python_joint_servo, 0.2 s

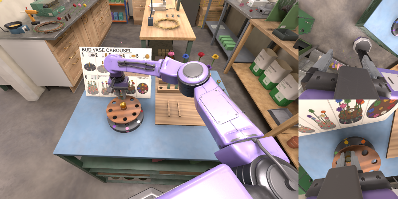R joints 97 12 72 57 -46 -95 96, 620 -73 104, 0 1 -100, -42 -91 -1, 19. L joints 161 -17 -59 91 63 -114 -18, 374 453 443, 0 0 -100, 0 -100 0, 94. Torso joints 824. Base. Head -23 50. Camera 121 -29 637, 60 -25 -76, -38 -92 0
right.servo_j([1.689, 0.203, 1.248, 0.988, -0.797, -1.660, 1.669])
right.gripper.move(0.019)
left.servo_j([2.814, -0.298, -1.031, 1.584, 1.093, -1.996, -0.311])
left.gripper.move(0.094)
torso.move(0.824)
base.move(0.000, 0.000, 0.000)
head.move(-0.393, 0.867)

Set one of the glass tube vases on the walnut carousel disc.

right.gripper.move(0.034)
left.servo_j([2.813, -0.297, -1.031, 1.583, 1.094, -1.997, -0.311])
